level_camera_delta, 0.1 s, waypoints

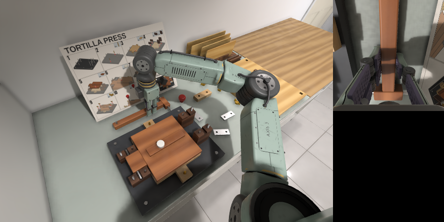R -59 544 453, 0 100 0, -56 0 83, 23. Base. Camera 1444, 2 78 63, 100 -3 0

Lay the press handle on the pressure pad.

R502462496500500500478 B500500500
